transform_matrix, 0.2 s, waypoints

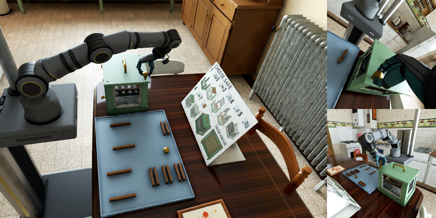R 501 134 236, 0 0 -100, -91 41 0, 21, tips 12 23 104, 17 57 105, 3 57 105. Base. Camera 311 -773 889, 23 69 -69, 97 -24 8
matrix: -0.405 -0.914 0.001 0.501 -0.914 0.405 0.001 0.134 -0.001 0.000 -1.000 0.236; gripper: 0.021; thumb: 0.012 0.023 0.104; index: 0.017 0.057 0.105; middle: 0.003 0.057 0.105
base: 0.000 0.000 0.000

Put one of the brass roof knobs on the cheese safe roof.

matrix: -0.406 -0.914 0.001 0.501 -0.914 0.406 0.001 0.133 -0.001 0.000 -1.000 0.231; gripper: 0.006; thumb: 0.014 0.037 0.100; index: 0.017 0.047 0.102; middle: 0.003 0.053 0.104
